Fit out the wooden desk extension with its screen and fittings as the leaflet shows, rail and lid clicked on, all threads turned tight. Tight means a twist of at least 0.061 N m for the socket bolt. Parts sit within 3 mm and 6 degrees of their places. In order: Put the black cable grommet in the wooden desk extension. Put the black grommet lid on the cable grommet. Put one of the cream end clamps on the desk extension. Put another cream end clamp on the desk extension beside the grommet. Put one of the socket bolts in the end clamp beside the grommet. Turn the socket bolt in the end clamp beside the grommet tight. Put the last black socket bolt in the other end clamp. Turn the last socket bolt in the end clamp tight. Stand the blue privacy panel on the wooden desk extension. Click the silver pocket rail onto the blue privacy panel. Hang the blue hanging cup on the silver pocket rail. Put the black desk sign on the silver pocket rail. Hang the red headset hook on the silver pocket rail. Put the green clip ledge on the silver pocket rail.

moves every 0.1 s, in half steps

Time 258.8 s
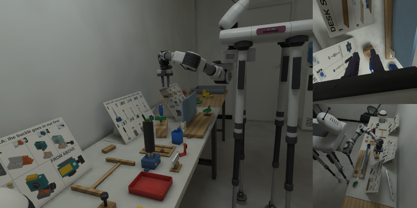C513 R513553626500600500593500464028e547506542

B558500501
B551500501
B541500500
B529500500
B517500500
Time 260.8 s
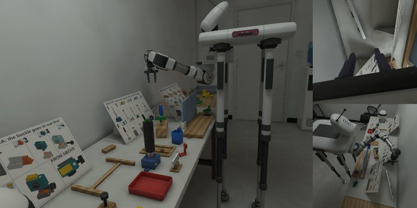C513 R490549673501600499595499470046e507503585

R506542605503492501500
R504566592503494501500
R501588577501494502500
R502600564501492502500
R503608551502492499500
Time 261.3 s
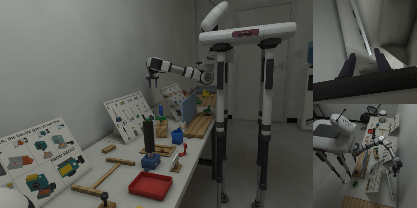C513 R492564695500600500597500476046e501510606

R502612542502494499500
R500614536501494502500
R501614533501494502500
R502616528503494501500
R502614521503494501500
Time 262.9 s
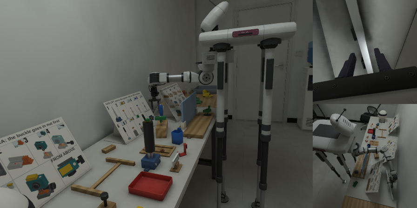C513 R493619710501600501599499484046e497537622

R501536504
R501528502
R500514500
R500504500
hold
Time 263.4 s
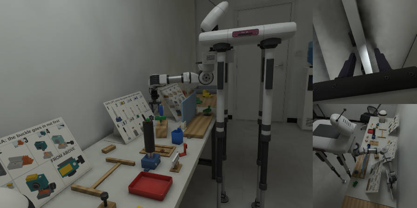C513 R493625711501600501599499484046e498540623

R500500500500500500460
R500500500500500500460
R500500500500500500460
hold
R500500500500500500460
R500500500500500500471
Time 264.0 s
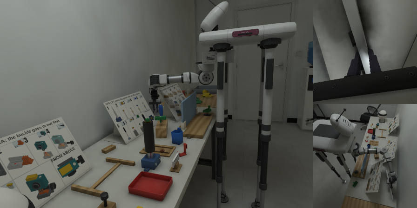C513 R493625711501600501599499484019e498540623

hold
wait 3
R500470500
R501436497
R503404493
R506388491500498500500
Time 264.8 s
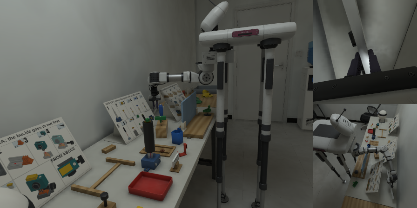C513 R493613710500600501599500484019e497534621

R507382488
R508380487500498500500
R507380488
R508380487499498498500
R508380487499496498500
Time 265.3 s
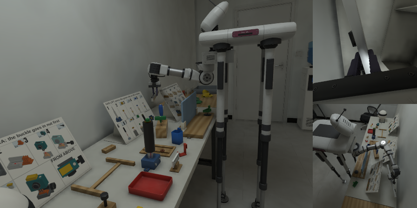C513 R495581707500600501599500486019e499517615

R508380487
R510382483500498500500
R513384477500496500500
R523392463e510472472
R534410446e504488456
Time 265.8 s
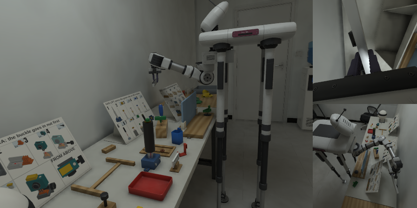C513 R499552702500600501599500489019e503503609

R545452424499498498500e506492431
R553492411
R550518420500498500500
R539528440
R521520467
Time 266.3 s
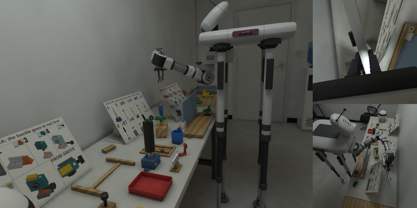C513 R510546682500600502600501490019e506503590

hold
R500502500
hold
hold
hold
B497501500
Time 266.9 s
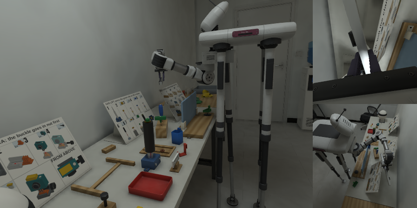C513 R512548679500600501600500490019e506504589

B489503500
B477506500
B465509501
B454511501
B446513501
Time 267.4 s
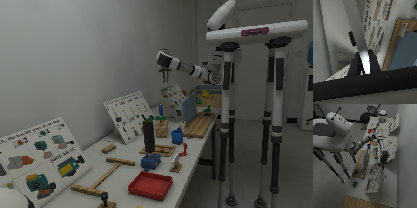C513 R523548670500600501600500491019e517504579

B441515501
B438516501
B438516501
B439516501
B443515501
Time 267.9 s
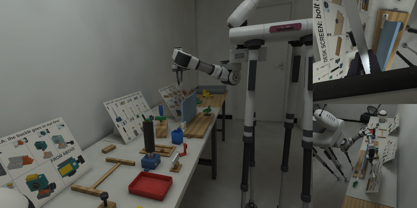C513 R549548648500600501600500491019e544504558

B450513501
B459510501
B469507501
B480505500
hold
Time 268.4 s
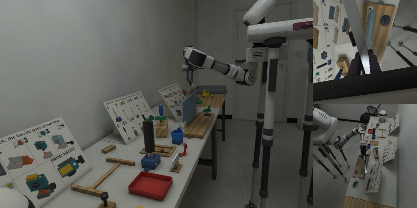C513 R566547635500600501600500491019e560504544

R498502501499500498500
hold
hold
hold
hold
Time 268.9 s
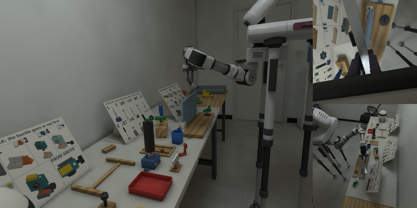C513 R566548635501600501600499491019e560504544

hold
R498502494500486500500
R499504488500468500500
R500508483500454500500e504504481
R498510479500444500500e499516481
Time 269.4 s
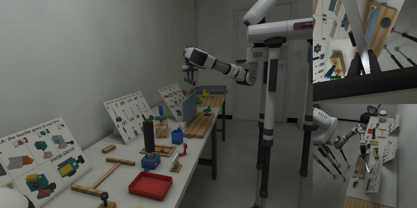C513 R566549633500600501599499512019e561503542

R498510479500440500500e504504478
R498508479497438499500e510490479
R499508481497438499500e502508484
R499508481500440500500e500514483
R498508482500440500500
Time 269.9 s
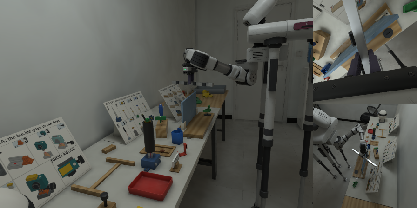C513 R565552627500600501576499565019e562505536

R499508481500438500500e507500481
R500508483500438500500e500514486
R499508484499438498500e506502484
R499508484499438498500e510492483
R499508484500438500500e503510486
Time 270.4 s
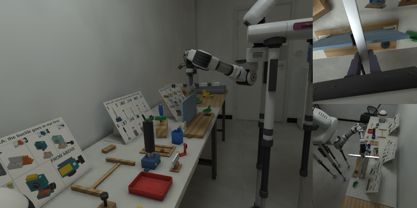C513 R565554623501600501527499596019e564505532

R499508484500440500500e502512484
R498510482499440498500e510496483
R498508482497438499500e514486481
R500508483498438501500e503510486
R499510484500438500500e503512483
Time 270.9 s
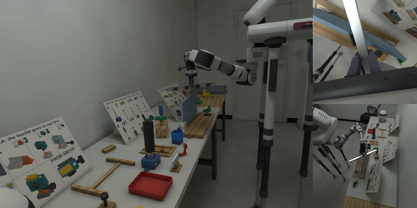C513 R564557618500600500470500595019e565506527

R498512482500438500500e511496481
R499510481500438500500e515488483
R500510483500440500500e505512482
R499514484499440498500e502516484
R497518485499442498500e509500484
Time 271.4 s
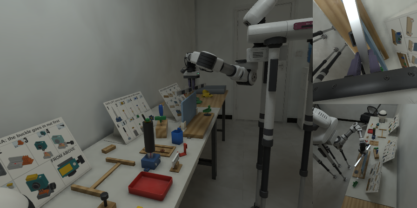C513 R564560613501600501422500563019e567507522

R499522488500454500500e511494488
R500526493500470500500
R501518497500484500500
hold
hold
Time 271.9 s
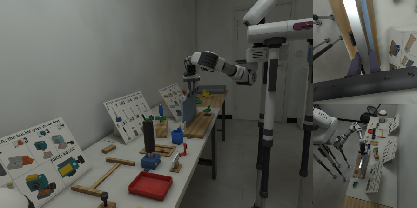C513 R564565612501600501409500541019e569507520

hold
R494502502498500501500
R486504505496500501500
R486504507496502501500
R487504506497502502500
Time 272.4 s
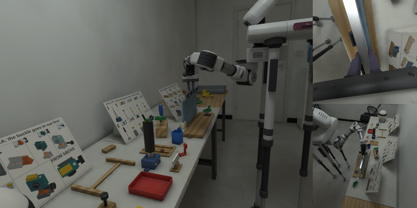C513 R562566613500600499409501542019e568506523

R486504505497500502500
R487504506497500502500
R492504506
R497504502498500501500
R500504500498500501500
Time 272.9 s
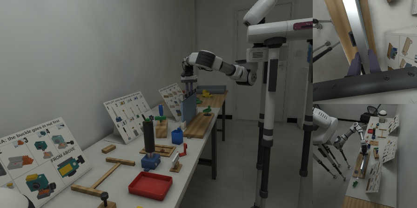C513 R559567614499600496409500542019e566506525

R502506499
R500510500
R500512500
R499510498
R498506494
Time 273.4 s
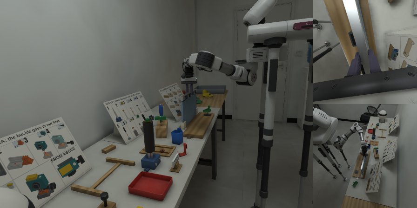C513 R559570614498600496409500542019e566507526

R496502491
R494502487
R496504491502500499500
R499506496
R499506498502500499500
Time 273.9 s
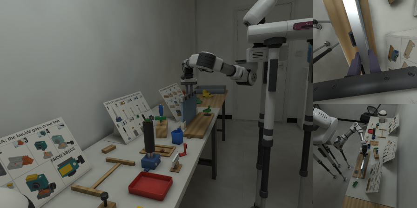C513 R558571612499600497409500542019e567508523

R498508497502500499500
R499510496502500499500
R501510497
R500512500498500501500
R502512503498500501500
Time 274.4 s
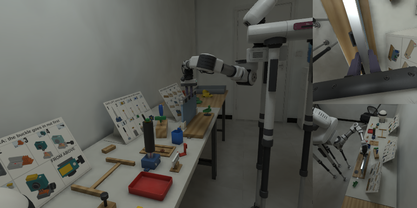C513 R558574612500600499409500542019e567510522

hold
hold
hold
R500502500
R500508500
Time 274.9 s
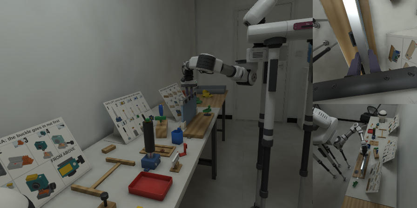C513 R558575612500600499409500542019e566510522

R501510502
R501512502
R501516502
R501518502
R501522502
R501524502
hold
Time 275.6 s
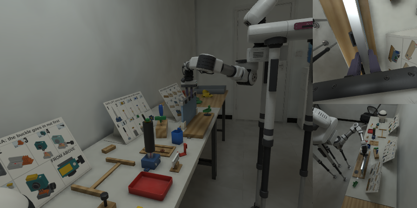C513 R558576612499600499409499542019e566511522

hold
R501516502
R501510502
R501504502
R501498502
R503492501
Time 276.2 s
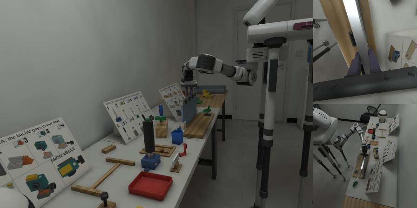C513 R558576612499600499409500542019e566510522

R503486501
hold
hold
hold
R500498500
R500502500501500497500
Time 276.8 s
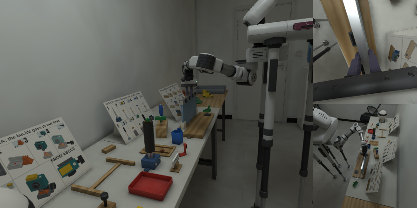C513 R558575612499600499409500542019e567510522

R500504500
R503504501e496512501
R503502501
hold
hold
R500500500499500498514
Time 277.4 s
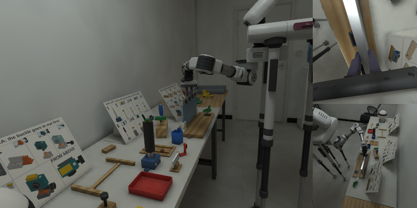C513 R558576612500600499409500542019e566511522

hold
hold
hold
hold
hold
R501484497500502500500
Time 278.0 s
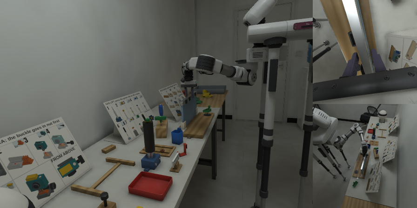C513 R558576612500600499409501542033e566511523

R497454492501508502500
R490434478501522502540
R481432455501546502540
R476440439500562500540
R471450432500566500540e526526449
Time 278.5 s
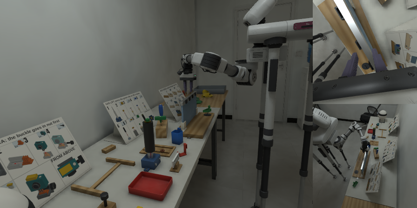C513 R555560604499600500426499567042e572509514

R470460431500566500538
R469470429500566500500
R471478428500566500500e539506454
R472486430500566500500e541498458
R473490431500566500500e544492461
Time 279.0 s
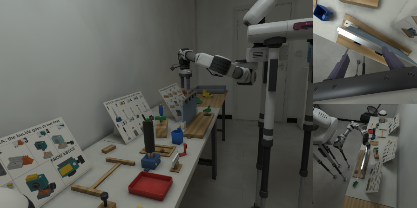C513 R547552585499600501479499598080e581514502

R471494432500566500500e540498466
R471498432500566500500e541496468
R471502432501566502500e538502470
R474510433499566503500e537500473
R474518436498566501500e529512475
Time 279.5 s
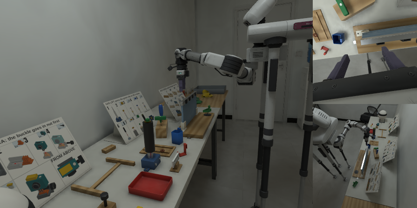C513 R539553566499600502539499592080e591514493

R475524437500566500500e527510479
R475532442500566500500e527510479
R477540445498566501500e518528480
R481548450498566501500e510542483
R481554455500566500500
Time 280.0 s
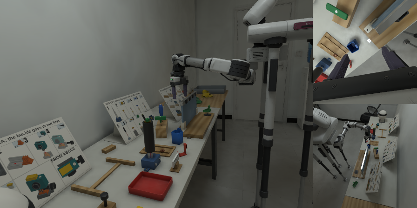C513 R532562551500600502585499552080e597521488

R482560459501566502500
R484564462501566502500
R486568466498566501500
R486572468498566501500
R486574468500566500500
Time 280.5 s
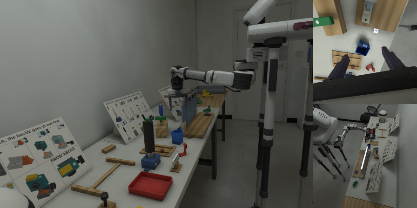C513 R528580541500600502600500493080e599534484

R488578467501566502500
R488584467499566503500
R489582473498558501500
R493574483498542501500
R496552491501524502500
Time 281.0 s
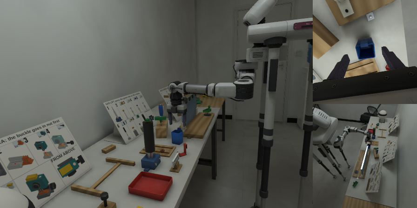C513 R525601534500600501582501443080e601545483

R499524496
hold
hold
hold
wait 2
R498500501
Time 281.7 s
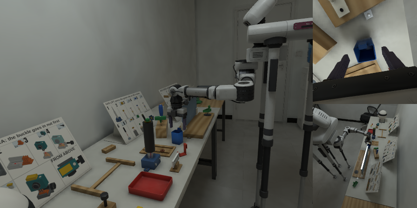C513 R524604533500600502580501440080e602546483

hold
hold
hold
R499516498
R496534498
R497544499
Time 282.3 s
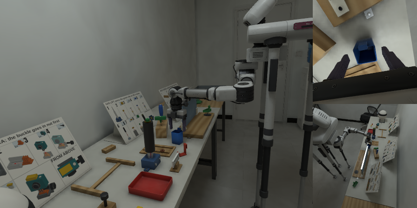C513 R524608533500600502580501440080e601548484

R500546500497500499500
R500538500e498522504
R500528500
R500516500
hold
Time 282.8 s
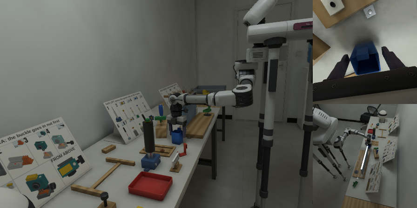C513 R524617533500600501580500440080e601552484

hold
R500500500500500500460
R500500500500500500460
R500500500500500500460
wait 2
R500500500500500500460
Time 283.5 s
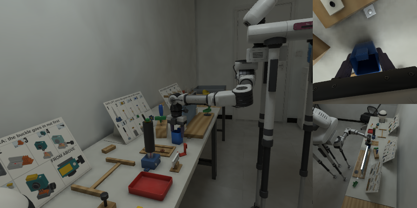C513 R524617533500600501580500440055e601552484

R500500500500500500460
R500500500500500500490
R500500500500500500490
R500500500500500500490
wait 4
R507470503500494500500
R514438507500486500500
R534412515500468500500
R552402523499450498500
